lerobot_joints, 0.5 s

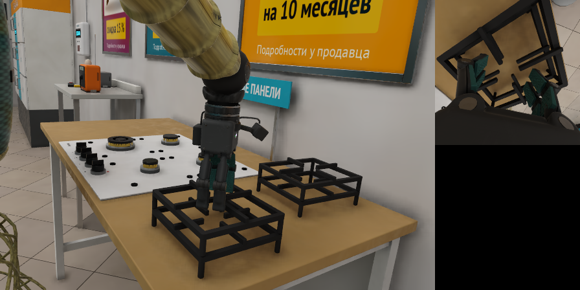R joints 136 73 29 125 -89 -70 -98, 559 -421 95, 0 0 -100, -61 -79 0, 82. Torso joints 659. Base. Camera 283 -965 344, 43 87 -24, 90 -43 7
{"j1.pos": 136.4, "j2.pos": 72.8, "j3.pos": 29.2, "j4.pos": 124.7, "j5.pos": -88.6, "j6.pos": -70.1, "j7.pos": -97.6, "grip.pos": 73, "t1.pos": 659.3, "forward.pos": 0.0, "left.pos": 0.0, "turn_left.pos": 0.0}

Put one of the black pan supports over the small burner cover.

{"j1.pos": 136.5, "j2.pos": 72.8, "j3.pos": 29.2, "j4.pos": 124.7, "j5.pos": -88.5, "j6.pos": -70.1, "j7.pos": -97.6, "grip.pos": 46, "t1.pos": 659.3, "forward.pos": 0.0, "left.pos": 0.0, "turn_left.pos": 0.0}
